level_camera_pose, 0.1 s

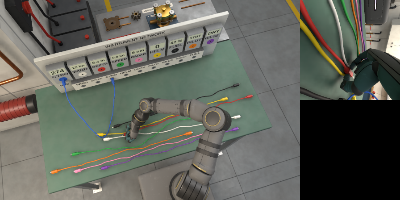R -129 1178 288, -64 76 9, -1 11 -99, 6, tips 15 26 91, 15 54 90, 5 36 62. Base. Camera 1181, -1 93 37, 100 1 0
R468795322436576509499511401006t500500500i500500500m500500500 B500500500

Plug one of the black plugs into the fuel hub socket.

R468795322436576510498512401005t501503497i501496499
